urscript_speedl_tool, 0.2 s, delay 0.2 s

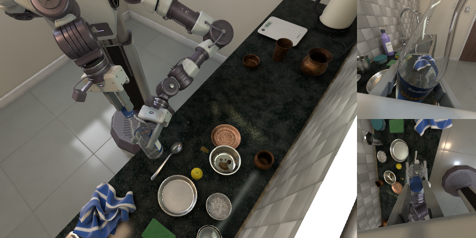R -195 498 329, 22 95 -22, -93 28 25, 28. L -176 633 272, -39 16 -91, -86 29 42, 63. Camera 791, -7 86 50, 100 8 0

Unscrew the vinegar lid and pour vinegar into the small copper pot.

speedl(in_tool([0.000, 0.000, 0.000, 0.00, 0.00, 0.00]), a=5) # right
rq_move(255) # right
speedl(in_tool([0.000, 0.000, 0.000, 0.00, 0.00, 0.00]), a=5) # left
rq_move(124) # left
